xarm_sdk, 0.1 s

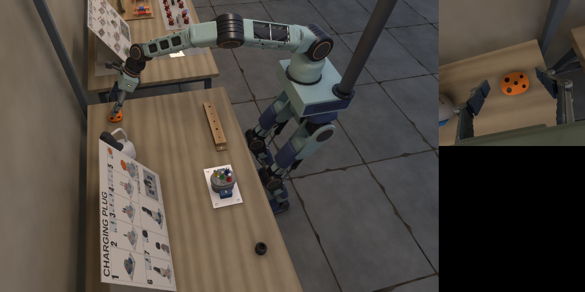R 819 -111 75, 56 1 -83, 1 -100 0, 103. Base. Camera 646 880 999, -18 -58 -79, -97 24 4
arm.set_servo_cartesian([819.3, -110.8, 75.0, -179.7, -34.4, 0.1])
arm.set_gripper_position(632)
base.move(0.0, 0.0, 0.0)

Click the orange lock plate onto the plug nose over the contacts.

arm.set_servo_cartesian([820.6, -109.0, 55.5, -179.7, -34.4, 0.2])
base.move(0.0, 0.1, 0.0)
